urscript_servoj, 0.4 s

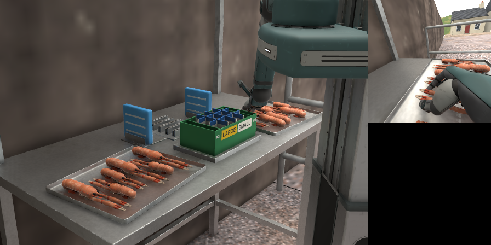R joints 92 97 60 -33 60, 77 -698 26, 51 -51 -70, -71 -70 0, 14, tips 16 27 124, 15 67 125, 6 44 64. Torso joints 916. Base. Camera 320 925 522, 1 -95 -32, -100 -1 0
servoj([1.5993, 1.6883, 1.0520, -0.5766, 1.0437])
rq_move(219)
set_thumb([0.016, 0.027, 0.124])
set_index([0.015, 0.067, 0.125])
set_middle([0.006, 0.044, 0.064])
set_torso([0.916])
set_base([0.000, 0.000, 0.0000])

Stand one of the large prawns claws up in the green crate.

servoj([1.6018, 1.4520, 1.3277, -0.5875, 0.9631])
rq_move(255)
set_thumb([0.016, 0.031, 0.123])
set_index([0.015, 0.063, 0.124])
set_middle([0.006, 0.045, 0.064])
set_base([0.000, 0.000, -0.0005])
